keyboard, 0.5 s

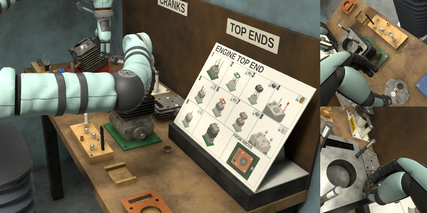R -31 520 1175, 1 100 0, 38 0 92, 4, tips 13 32 104, 20 50 105, 6 48 105. L -203 445 1356, -22 90 38, -39 -44 81, 48, tips 13 -9 105, 20 -70 105, 5 -70 105. Base. Camera 1477, 1 44 90, 100 -2 0

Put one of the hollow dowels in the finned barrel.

R> f6 x4 thumb 1 1 0 middle -1 -1 0
